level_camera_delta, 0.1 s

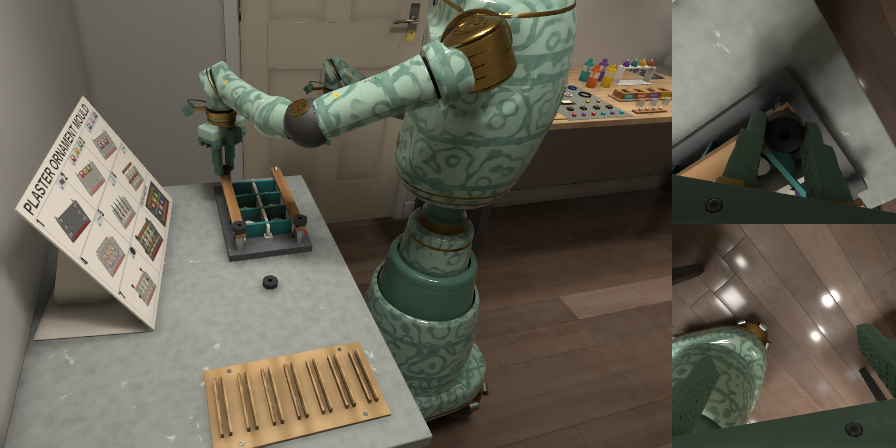R 39 688 1489, 0 100 0, 13 0 99, 110. L -220 597 1049, 0 100 -1, 51 1 86, 28. Base. Camera 679, 5 58 82, 100 -8 0

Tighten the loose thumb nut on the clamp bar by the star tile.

R500500500 L499499499501553499472 B500500500
